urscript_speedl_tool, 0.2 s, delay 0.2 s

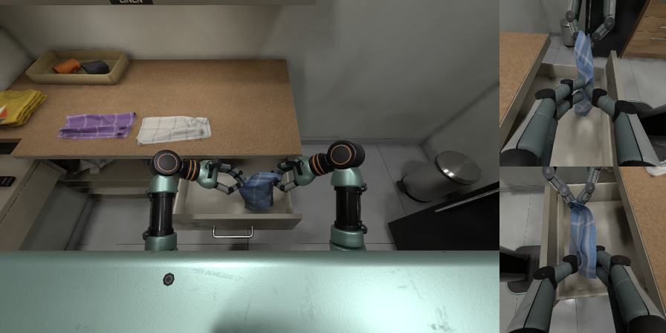R 83 564 270, -66 75 6, 4 -5 100, 0, tips 0 -5 146, 12 5 147, -12 5 148. L -33 565 270, 82 56 6, 5 3 -100, 0, tips 0 12 147, 12 -4 147, -12 -5 147. Base. Head 0 60. Camera 1418, 0 87 50, 100 0 0

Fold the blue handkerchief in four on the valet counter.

speedl(in_tool([0.047, 0.075, -0.044, -0.23, 0.02, -0.01]), a=5) # right
rq_move(254) # right
set_thumb([0.000, 0.000, 0.000]) # right
set_index([0.000, 0.000, 0.000]) # right
set_middle([0.000, 0.000, 0.000]) # right
speedl(in_tool([0.059, -0.072, -0.031, 0.21, -0.02, -0.02]), a=5) # left
rq_move(254) # left
set_thumb([0.000, 0.000, 0.000]) # left
set_index([0.000, 0.000, 0.000]) # left
set_middle([0.000, 0.000, 0.000]) # left
set_base([0.000, 0.000, 0.00])
set_head([0.00, 0.00])
